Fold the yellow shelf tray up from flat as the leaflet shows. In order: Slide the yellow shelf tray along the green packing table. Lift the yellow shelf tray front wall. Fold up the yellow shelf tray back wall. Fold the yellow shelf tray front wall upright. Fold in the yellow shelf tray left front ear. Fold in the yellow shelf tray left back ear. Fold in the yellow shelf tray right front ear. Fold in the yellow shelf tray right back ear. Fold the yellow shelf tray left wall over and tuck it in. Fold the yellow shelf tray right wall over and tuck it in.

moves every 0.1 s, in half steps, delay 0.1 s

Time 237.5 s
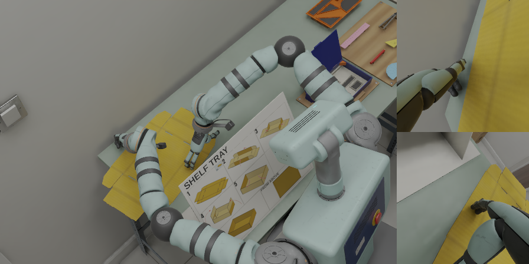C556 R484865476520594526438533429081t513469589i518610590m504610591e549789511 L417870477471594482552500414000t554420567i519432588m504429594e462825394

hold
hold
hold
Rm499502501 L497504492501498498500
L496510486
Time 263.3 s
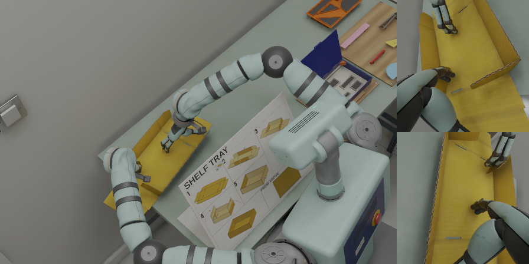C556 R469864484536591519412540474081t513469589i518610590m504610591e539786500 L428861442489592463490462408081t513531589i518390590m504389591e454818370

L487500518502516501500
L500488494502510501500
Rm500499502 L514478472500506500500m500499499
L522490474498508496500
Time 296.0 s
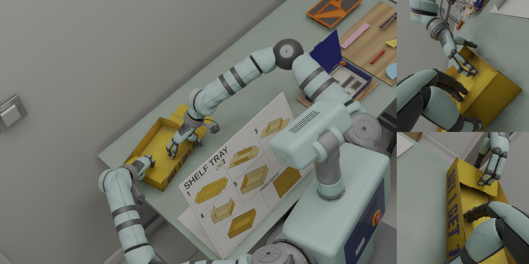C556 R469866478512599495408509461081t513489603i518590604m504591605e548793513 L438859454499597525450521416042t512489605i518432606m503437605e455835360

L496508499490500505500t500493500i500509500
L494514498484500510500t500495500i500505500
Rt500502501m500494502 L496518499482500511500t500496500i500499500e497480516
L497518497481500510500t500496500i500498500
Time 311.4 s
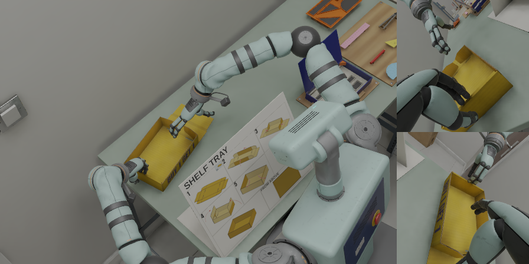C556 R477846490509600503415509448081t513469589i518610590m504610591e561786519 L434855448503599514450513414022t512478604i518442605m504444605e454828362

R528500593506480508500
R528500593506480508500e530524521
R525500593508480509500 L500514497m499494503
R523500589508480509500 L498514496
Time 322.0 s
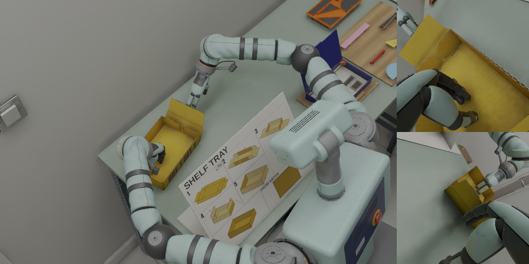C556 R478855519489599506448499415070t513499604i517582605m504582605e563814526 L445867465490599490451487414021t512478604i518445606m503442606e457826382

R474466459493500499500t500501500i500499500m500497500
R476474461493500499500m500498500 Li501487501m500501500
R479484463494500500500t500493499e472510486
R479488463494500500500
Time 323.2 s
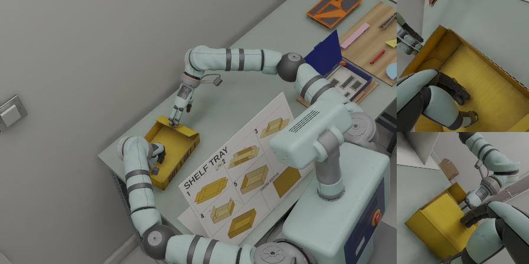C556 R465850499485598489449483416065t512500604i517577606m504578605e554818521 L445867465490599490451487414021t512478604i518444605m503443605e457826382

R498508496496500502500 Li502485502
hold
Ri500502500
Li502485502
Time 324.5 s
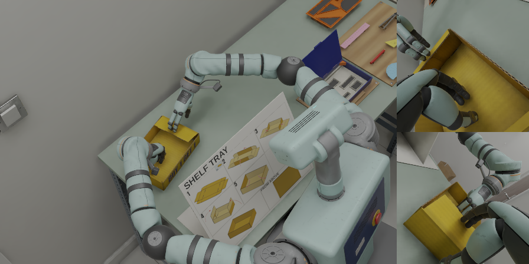C556 R464854497483597485449478417062t513503604i518578605m504577605e553822520 L445867465490599490451487414021t512478604i518443605m503443605e457826382

R497512492t500504500i500497500m500499500 Lm501500500
R497512495t501514498i500491499m500497499
R495512493t502525494i499484497m500493498
R497512492t503532490i499477495m500488497 Li501485502
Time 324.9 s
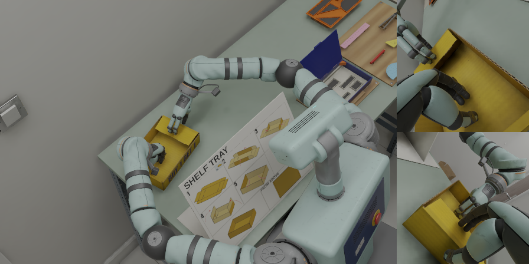C556 R463857495482597485450478417042t513514604i518567605m504569605e553824520 L445867465490599490451487414022t512478604i518443605m504444605e457826382

R498506493t502523493i500484497
Rt501516496i500494499m500495500
R495502490t501506500i500504502m500501502 Li501483503
Rt500498501i500509502m500504502 Lm499499500
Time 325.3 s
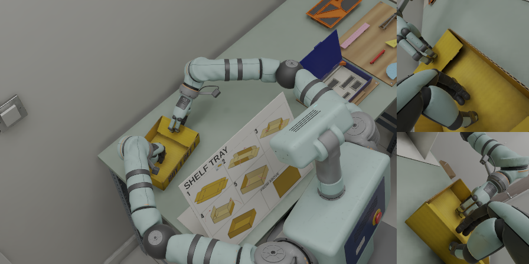C556 R463859495482597485449478417017t513525603i517552603m504557602e552824520 L445867466490599490451486414020t512478604i518445604m504444605e457826382

Rt500497501m500505502 Li501482502
hold
Rt501500500i500503501 L500516497i502482501
Rt501501500m500501500
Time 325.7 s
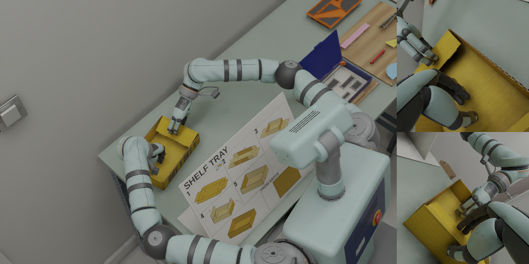C556 R462859494482597485449478417030t512518604i517560605m504562605e552825519 L445867465490599490451487414021t512478604i517444605m503443605e457826382

R500502500501500498500t501501500m500501500
R502506504507500495500t501501500
R501508508513500491500i500501500
R500512506518500489500t500499500
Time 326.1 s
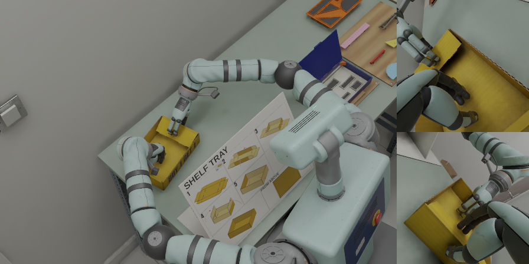C556 R462860494484598487449481416032t513518604i517562606m504563605e551824519 L445867465490599490451487414022t512478604i518443605m503443605e457826382

R500516503518500489500t499497500i500501500
R500518500515500492500e482486490
R500514500510500495500i501501500
Rt500499500 Li501484502
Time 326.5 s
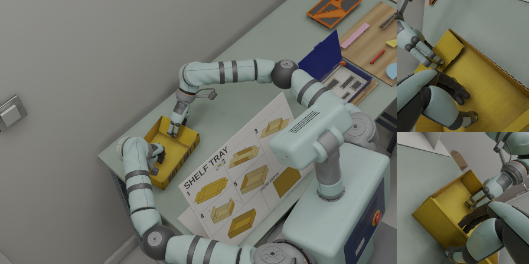C556 R463863495491600500448495415035t513516604i517564606m504563605e549821517 L445867465491599490451487414022t512478604i518443605m503443605e457826382

hold
L502498501500500500500
hold
Rm500501500 Li501489500
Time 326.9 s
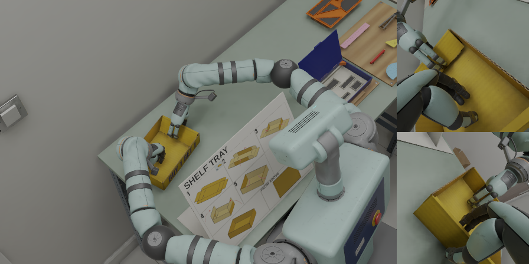C556 R463864495492600501448497415036t513515604i518564606m504563605e548820517 L445866465491599491451488414024t512478604i518438607m503443605e457826382

Ri500499499 Li500495500
Li500499500
Rm500499500 Li500503500
R503500497501500498500i499499500m500499500 L500514494497500503500i500506499
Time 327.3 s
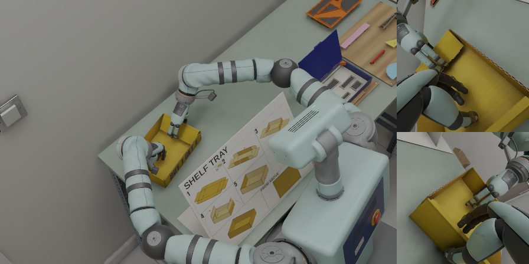C556 R463864496492600501448497415037t513514604i518564605m504564605e549820517 L445866466491599491451488414028t512478604i518431607m503443605e457826382

R503502497 L501524490i500508499
R501502496501500498500 L499526489496500502500i500510499
R500502497 L496524489493502502500i501512499
Li501514499
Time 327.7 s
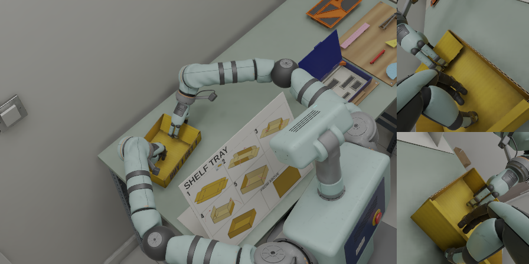C556 R463864495493600502448498415037t513514604i517564605m503564605e548820517 L445866466491599492451488414027t512478604i517432606m503443605e457827381

Li501511499
Ri500498501 Li500506500
Li500500501
R500498500 Li500496502m500497502
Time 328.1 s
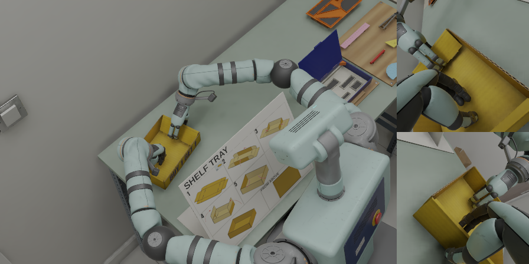C556 R463864495493600502448498414037t513515604i517564605m504564605e548820517 L445867465490599490450487414017t512478604i518451603m503446604e457827381

R500498500t500504500i500499500m500496500 Li501493503
R502494501500498500500t500505500i500500499m500495500 Li501491503m501495503
R500492503m500498500 Li501489503
R502494504t500504500m500501500 Li500488503m501494503
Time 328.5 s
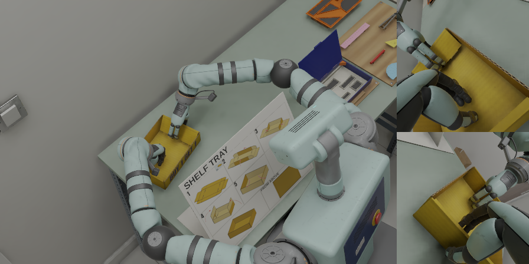C556 R463864495493600502449498414033t513517604i517564606m503562606e548820517 L445867465490599490450486414016t512478604i518452603m503446604e457827381

R503500503t500501500i500498500m500498499 Li500486503
R502504501t500505499i500495500m500496499 Li500485503m500494504
R502506501m500495499 Li500484503m500494504
Rt500505499i500495499m500496499 L500516497i500483503m500494504
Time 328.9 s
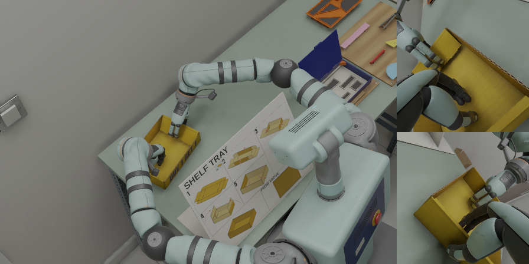C556 R463864496493600502449498414030t513520604i517563605m503563606e548820517 L445867464490599490450486414017t512478604i518451604m504445604e457826381

Ri500496499m500496499 Li500482503m500493504
Rt501504499i500496499 Li500482503
Rt501505499i500496500m500497500 Li501481502
Rt501506499i500495500m500497500 Li501481502
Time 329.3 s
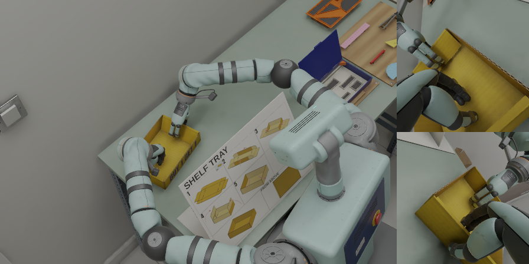C556 R463864496493600502449498414023t513523604i517559605m503559605e548820517 L445867464490599490450486414019t512478604i517448604m504445605e457826381

Rt501508498i500495499m500497499 Li501480502m499492503
R502500504t501509498i500494499m500496499 Li501481502
R503500505t501511497i500494498m500496499 Li501480502
R503500505t501510497i500494498m500496499 Lm499492503
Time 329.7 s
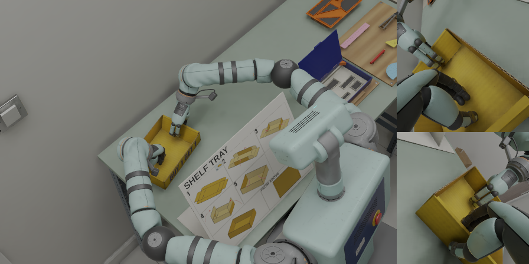C556 R464864496493600502449498414018t513526603i517556605m503556604e548821517 L445867464490599490450486414020t512478604i517446604m504444605e457826381

R502500504t501510497i500494498m500496499 Li501481502m499492503
R502500504t501510497i500493498m500496499
R503500505t501511497i500492498m500495499
R503502505t501512496i500491498
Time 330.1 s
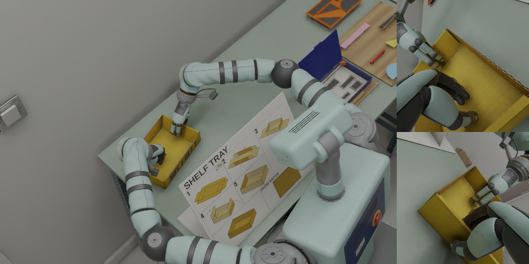C556 R464865497493600502449498414013t513529603i518555604m503555604e549821517 L445867464490599490450486414021t512478604i517444605m503444606e457826381

Rt502513496i500490498m500494499 Li502482502
Rt502513495i499489497m501493498 Lm500492502
R502502504501500498500t502515494i499488496m501492497
Rt502516494i499487496 Li502482502
Rt502517493i500486495m500492497
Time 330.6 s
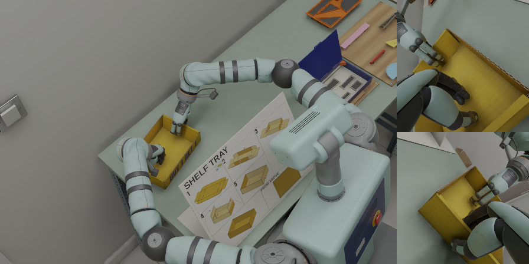C556 R464864497493600502449498414012t513530603i517554605m504554605e549821518 L444867464490599490450487414022t512478604i518443605m504443606e457826381

Lm499494502
Rt503519492i500486495m500491497
hold
R500502503t501510497i499492498m500495499
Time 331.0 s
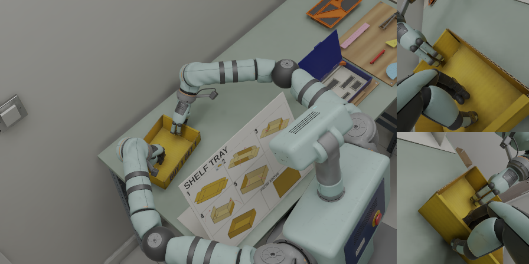C556 R464864497493600502449498414011t513530603i518554605m504554605e549821518 L444867464490599490450487414023t512478604i518443605m503442606e457826381

R499502502500498500500t499500500i499500500m500501500 Lm500495501
R499502502t500499500i500501500 Li502482502m500496501
Rt500499500i500502500m500502500
Rt500498500i500502500m500502500
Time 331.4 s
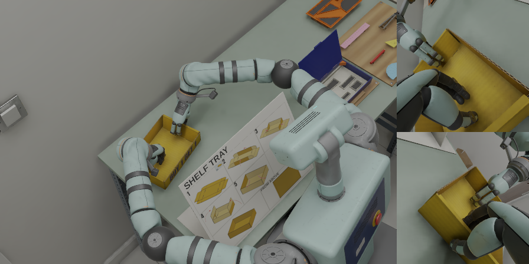C556 R464864497493600502450498414014t513528603i518555605m504555605e549821517 L445867464490599490450487414022t512478604i518444605m503442606e457826381

Rm500502500 Lm500497501
Ri500501500m500502500 Lm500498501
hold
Li502480501m500499501
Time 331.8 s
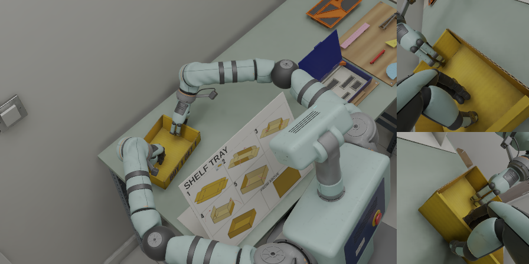C556 R464865497493600502450498414017t513527603i518557605m504557605e549821517 L445867464490599490450487414022t512478604i518445606m503441606e457826381

R500500503
hold
R500500503m500499500 Lm500500501
Li501479501
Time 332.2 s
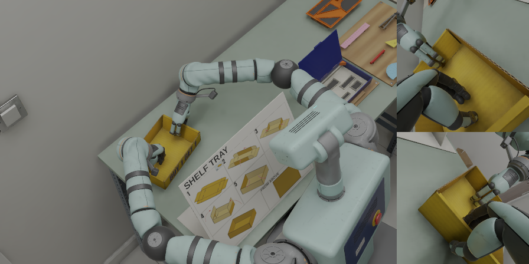C556 R464865498493600502450498414019t513527603i518558605m504558605e549821517 L445867464490599490450487414022t512478604i518445605m503441606e457826381

hold
Rt500499501i500501500m500501500 Lm500501500
R500500503t500501501
R502500504
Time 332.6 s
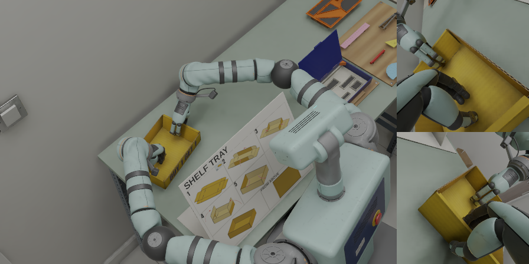C556 R464865498493600502450498414020t513526604i518558605m504558605e549821517 L445867464490599490450487414023t512478604i518442605m503442606e457826381

R502502504t500503500i500501500 Lm500501500
R502502504t500504500 Li501484501
R500502503t500505499i499497500m500498500 Li501485501
R500504503t502516494i499488497m500494498 Li501486501
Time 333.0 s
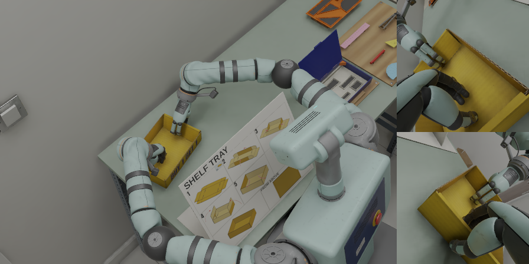C556 R464865499493600502450498414019t513528604i518560605m503559605e549821517 L445866464491599491450487414024t512478604i518440606m503443606e457826381

Rt503526487i499480494m500489496 Li501487501m500500499
Rt504528485i499481493m500489496
Ri500481493 Li501488502
Ri500482493 Li501489502
